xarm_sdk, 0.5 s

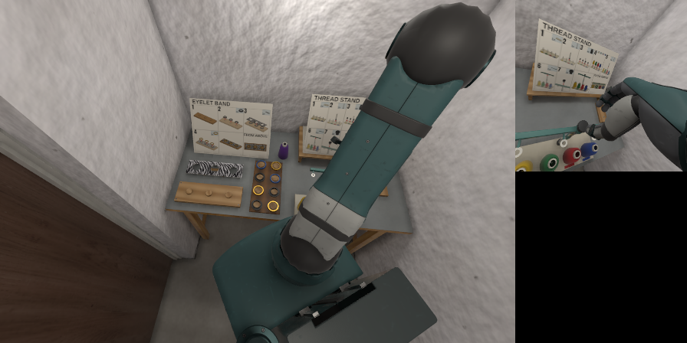R 274 -371 378, 11 5 -99, 31 -95 -1, 40, tips 15 20 124, 22 74 125, 5 75 125. Base. Camera 1 143 1073, 46 -23 -86, -44 -90 0
arm.set_servo_cartesian([274.3, -370.6, 377.7, -179.2, -7.0, 17.7])
arm.set_gripper_position(351)
arm.move_thumb(15.1, 19.6, 124.4)
arm.move_index(21.6, 74.0, 125.2)
arm.move_middle(4.5, 74.5, 125.2)
base.move(0.0, 0.0, 0.0)

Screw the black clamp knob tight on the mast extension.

finish()
